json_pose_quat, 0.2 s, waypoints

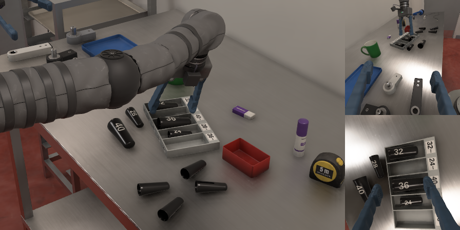R 677 -3 920, -9 34 -94, 96 -22 -18, 90. L 479 427 1036, 45 -81 -37, -89 -36 -29, 124. Camera 38 -1047 1668, 44 72 -53, 85 -52 1
{"right": {"position": [0.677, -0.003, 0.920], "rotation": [0.166, -0.777, -0.604, -0.068], "gripper": 0.090}, "left": {"position": [0.479, 0.427, 1.036], "rotation": [0.202, 0.639, -0.528, 0.522], "gripper": 0.124}}

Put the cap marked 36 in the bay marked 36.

{"right": {"position": [0.680, -0.002, 0.900], "rotation": [0.165, -0.777, -0.604, -0.068]}}
